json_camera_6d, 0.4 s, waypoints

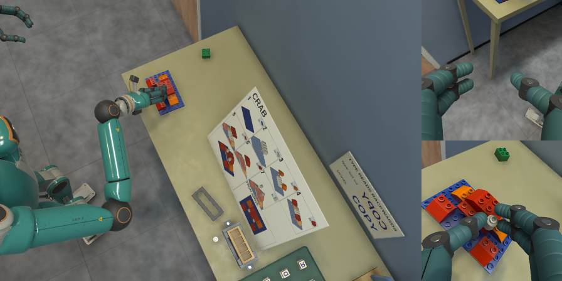R -176 -173 1168, 55 -39 74, 84 24 -49, 9, tips 0 -14 146, 12 11 146, -12 13 147. L -635 -373 1149, 75 34 56, -20 93 -30, 45, tips 0 32 145, 12 -31 146, -12 -31 147. Base. Camera 1130, 0 -31 -95
{"right": {"position": [-0.176, -0.173, 1.168], "rotation": [-0.012, -0.891, -0.454, 0.837, 0.240, -0.492], "gripper": 0.009, "thumb": [0.000, -0.014, 0.146], "index": [0.012, 0.011, 0.146], "middle": [-0.012, 0.013, 0.147]}, "left": {"position": [-0.635, -0.373, 1.149], "rotation": [0.626, -0.115, -0.771, -0.198, 0.933, -0.300], "gripper": 0.045, "thumb": [0.000, 0.032, 0.145], "index": [0.012, -0.031, 0.146], "middle": [-0.012, -0.031, 0.147]}, "base": [0.000, 0.000, 0.000]}

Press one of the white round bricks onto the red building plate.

{"right": {"position": [-0.175, -0.172, 1.177], "rotation": [0.053, -0.889, -0.455, 0.798, 0.311, -0.516], "gripper": 0.000, "thumb": [0.000, -0.012, 0.145], "index": [0.012, 0.011, 0.146], "middle": [-0.012, 0.009, 0.146]}, "left": {"position": [-0.635, -0.373, 1.149], "rotation": [0.627, -0.115, -0.771, -0.198, 0.933, -0.300], "gripper": 0.045, "thumb": [0.000, 0.032, 0.145], "index": [0.012, -0.031, 0.146], "middle": [-0.012, -0.030, 0.147]}, "base": [0.000, 0.000, 0.000]}
